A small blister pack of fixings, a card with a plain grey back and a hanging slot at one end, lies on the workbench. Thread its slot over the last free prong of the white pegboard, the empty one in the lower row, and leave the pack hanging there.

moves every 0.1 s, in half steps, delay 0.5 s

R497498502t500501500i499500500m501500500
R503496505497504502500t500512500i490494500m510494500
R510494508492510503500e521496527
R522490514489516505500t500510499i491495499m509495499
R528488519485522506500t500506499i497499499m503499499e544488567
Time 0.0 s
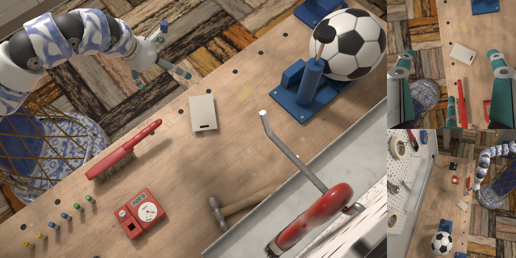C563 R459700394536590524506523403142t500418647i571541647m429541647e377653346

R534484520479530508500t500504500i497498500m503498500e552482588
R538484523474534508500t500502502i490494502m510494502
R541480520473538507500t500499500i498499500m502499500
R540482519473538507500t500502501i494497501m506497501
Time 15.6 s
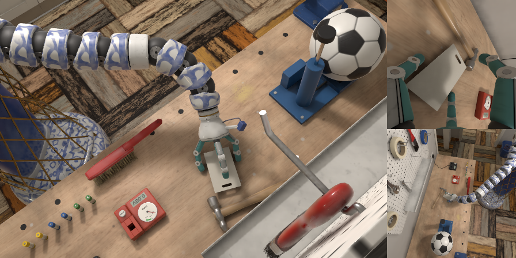C563 R495754341518565427424462447115t500434647i557533647m443533647e418692404

Rt500504500i490494500m510494500
Ri490494500m510494500
Rt500491500i490494500m499501500
Ri490494500
Ri489494500
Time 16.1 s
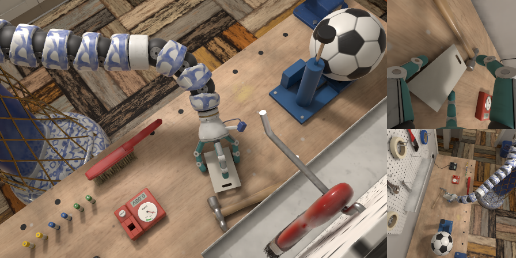C563 R495754341518566427424462447095t500445647i549528647m451528647e418692404

Ri489494500
Rt500502500m500499500
Rt500510500i497498499m506496500
Rt500509500i496498500m504498500
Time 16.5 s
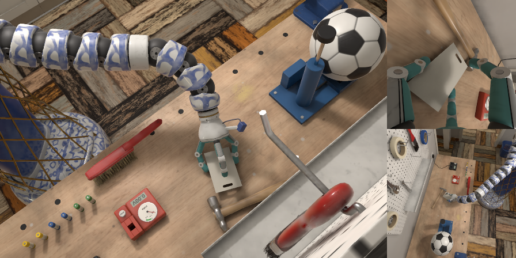C563 R495754341518566427424462447085t500444647i539523647m457526647e418692404

Rt500514500i496498500m510494500
Rt500502499i498499499m503498499
Rt500504499i494496497m508494499
Rt500507499i490494496m512490498
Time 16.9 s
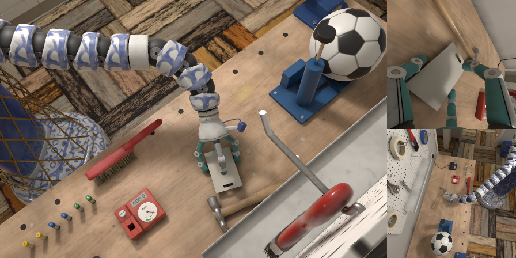C563 R495754341518566427424462447081t500439647i527515647m454527647e418692404

Rt500510499i491495496m512490498
Rt500513499i491495497m513490498
Rt500513499i492496498m510492498
Ri494496499m510491498
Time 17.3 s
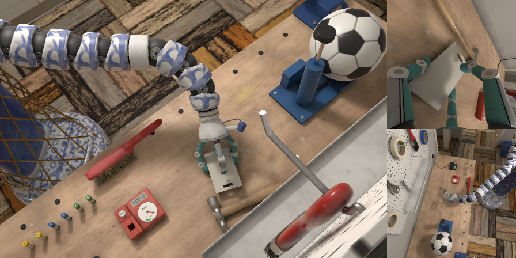C563 R495754341518566427424462447071t500446647i523514646m457527647e418692404

Rt500511499i496497500m510489498
hold
R498494501m509488498
R498482501e503482505
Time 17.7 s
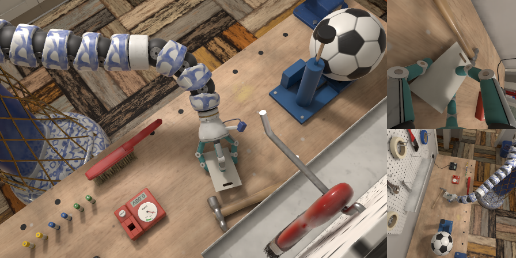C563 R495754341518565427424462447055t500451646i514508642m465522646e418692404

R498466501
R498444501
R496426501m508487498
R498404497497498499500e492450510
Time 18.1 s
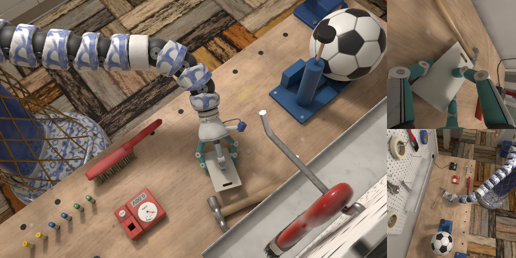C563 R495754341518565427424462447048t500453646i508504642m466523646e418692404

R499384496493494497500e485448513
R499370491489492495500e478448513
R498362487488490494500e476454507
R499360481488490494500e477450502
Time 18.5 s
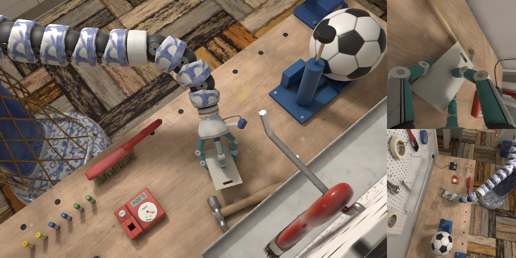C563 R496748341519566427424462447048t500454646i508504642m466523646e418689405

R501360477488488494500e479452495
R501362473487488492500e483452493
R503360469487488492500e485450489
R503360466487488492500e487450485
